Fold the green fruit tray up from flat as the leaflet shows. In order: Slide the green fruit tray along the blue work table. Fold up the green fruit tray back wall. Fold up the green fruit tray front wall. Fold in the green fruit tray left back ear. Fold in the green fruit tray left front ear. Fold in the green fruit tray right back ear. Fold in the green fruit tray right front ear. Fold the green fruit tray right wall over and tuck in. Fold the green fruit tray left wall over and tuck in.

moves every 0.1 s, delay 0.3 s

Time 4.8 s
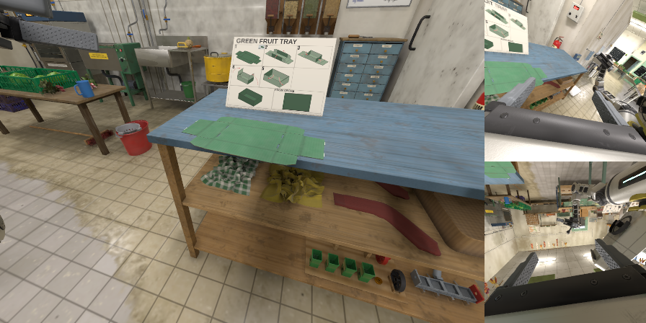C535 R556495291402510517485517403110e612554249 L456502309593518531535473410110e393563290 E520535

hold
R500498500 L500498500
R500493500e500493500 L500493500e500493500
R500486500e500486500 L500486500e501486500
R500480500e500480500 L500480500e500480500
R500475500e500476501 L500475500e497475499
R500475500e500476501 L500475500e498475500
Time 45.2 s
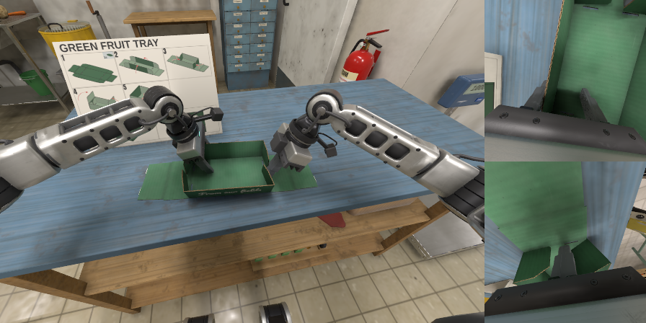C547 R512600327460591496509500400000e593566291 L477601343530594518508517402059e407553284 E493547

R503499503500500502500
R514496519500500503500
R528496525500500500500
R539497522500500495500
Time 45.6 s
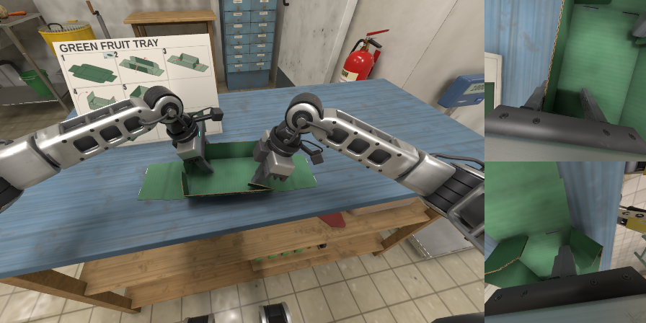C547 R508600323462592497509500400000e591567292 L477601343530594518508517402059e407553284 E493547

R543500516500499491500
R543502511501497488500
R543502508501497487500
R543502508501497486500
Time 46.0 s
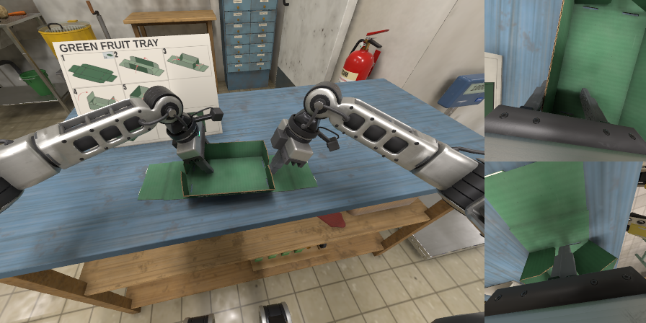C547 R523599332467595497509500400000e597563290 L477601343530594518508517402059e407553284 E493547

R542503509501497486500
R541504508500497487500
R534507506500498489500
R524510504499499491500
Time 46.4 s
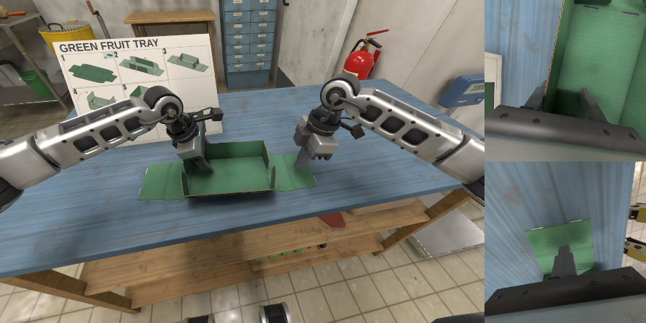C547 R542600335487599498514499401000e602557289 L477601343530594518508517402059e407553284 E493547

R512508502
R503503501
hold
hold
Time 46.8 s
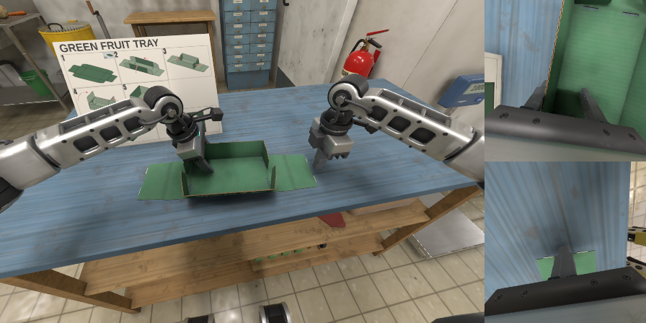C547 R553603337500600496516497401000e603556288 L477601343530594518508517402059e407553284 E493547

R498506500
R496509500
R494507500
R494503500
R492504500
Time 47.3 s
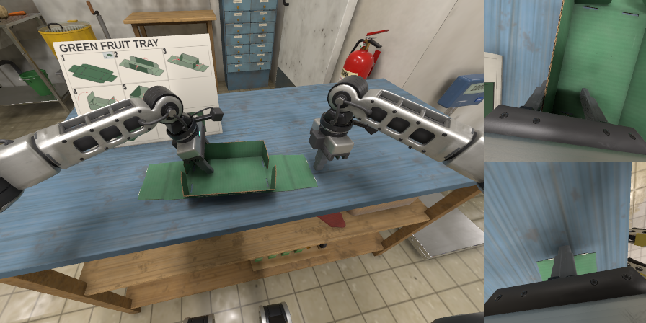C547 R553604337500600497516497401000e603557288 L477601343530594518508517402059e407553284 E493547

R491503500501500501500
R492501500507499503500
R495497500513500506500
R494492499516502508500
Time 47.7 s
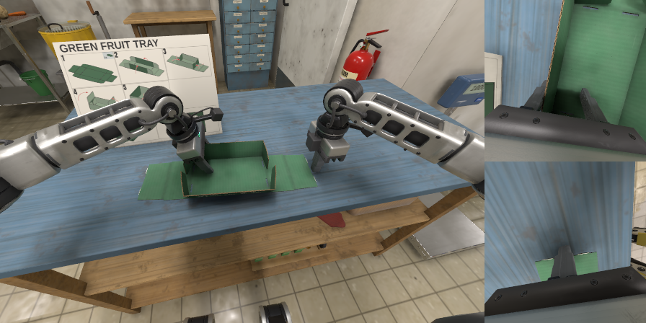C547 R551605337501600497515497401000e602557289 L477602343530594518508517402059e407553284 E493547

R492489499515504510500
R489487499511504514500
R488487499508503516500
R486488499507499517500
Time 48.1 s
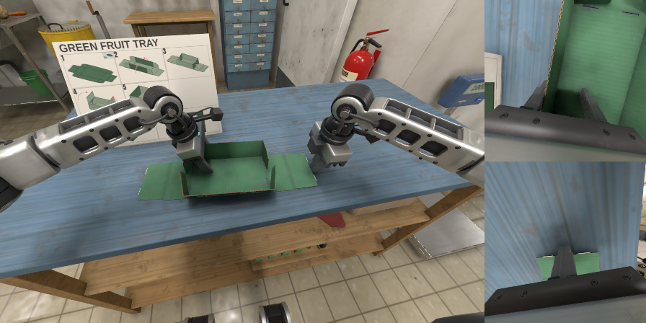C547 R551602337494598517512518402000e610556281 L477601343529594518507517402059e407553284 E493547

R484490500507494517500
R482496500507490514500
R480502500507489511500
R481505499503492507500
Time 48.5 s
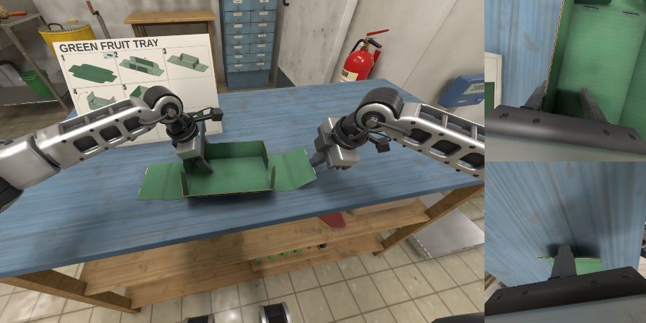C547 R546597336472591530505532405000e616553273 L477601343530594518507517402059e407553284 E493547

R484503497499497504500
R488496497497500502500
R492489495497501501540
R491489486497502501540
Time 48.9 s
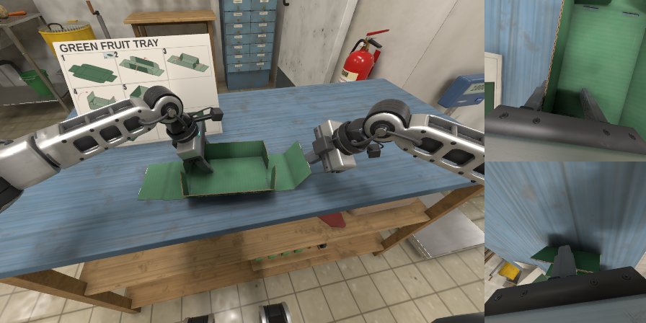C547 R538597336456584531511540409000e616555272 L477601343530594518508517402059e407553284 E493547

R489493475498502501540
R487496469499501500540
R486498469500500500540
R490500481500500500540
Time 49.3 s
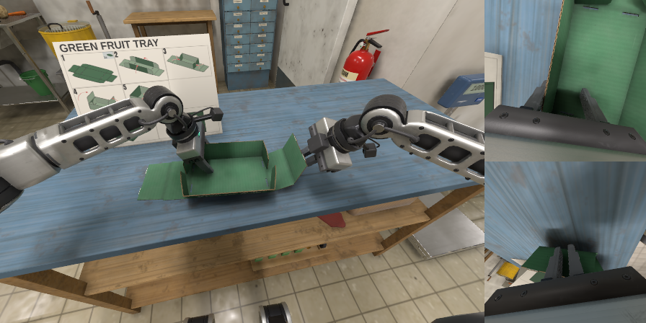C547 R534593331455585529509536407039e616554272 L477601343530594518508517402059e407553284 E493547

hold
R499501500
hold
R498500501
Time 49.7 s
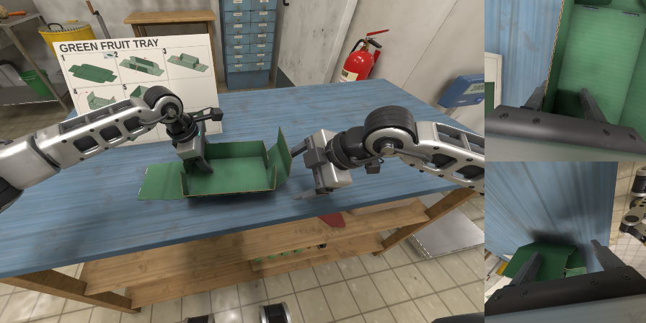C547 R529592320455584529508536407107e617554271 L477601343530594518508517402059e407553284 E493547

R489497500500500499500
R478494499500501497500
R473494498500503493500
R475495500500506488500
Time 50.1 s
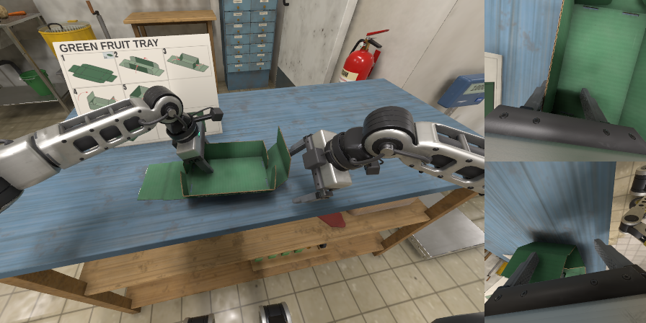C547 R529592320455585529508536407107e616556272 L477601343530594518508517402059e407553284 E493547

R481498511501507486500
R487501522501506485497
R492505522501506485500
R495507517501505485496
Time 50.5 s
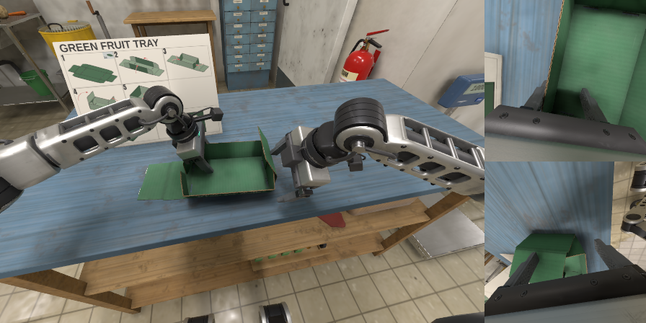C547 R518589320469589532507536407107e600562288 L477601343530594518508517402059e407553284 E493547

R499509509501499487500
R502510503502492489500
R506508500502487490500
R507504499501483492500
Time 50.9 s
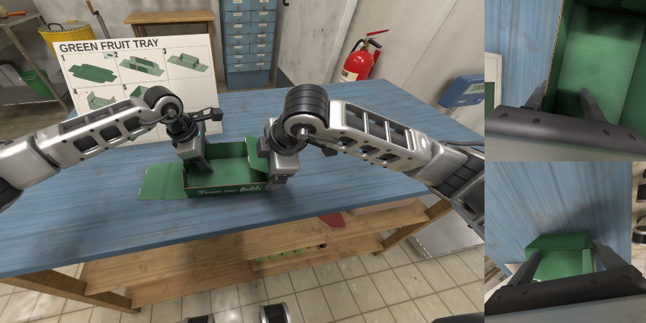C547 R515591328492593535508536407100e587561298 L477601343530594518508517402059e407553284 E493547

R506502502502482493500
R504501506504483493489
R501501509505483493500
R499502511505484493478
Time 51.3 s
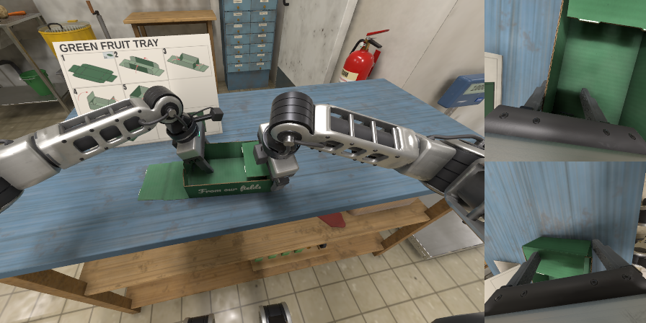C547 R517593328497593538532537413101e589559298 L477601343530594518508517402059e407553284 E493547

R497503511505484493500
R496503511506484492466
R495504511506484492500
R495506509506484491484
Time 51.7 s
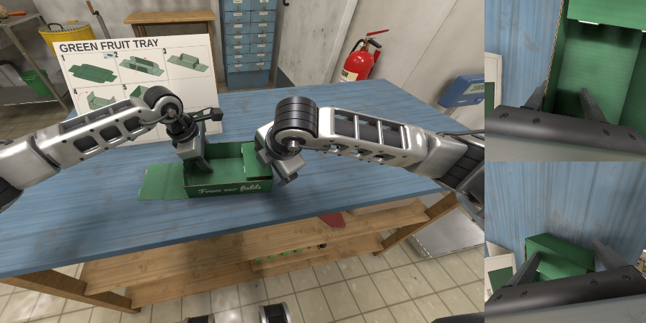C547 R517593332496590544557538427100e590556298 L477601343530594518508517402059e407553284 E493547

R496508509506485491500
R496509507505485491491
R496509506506485490500
R497508505506485490494
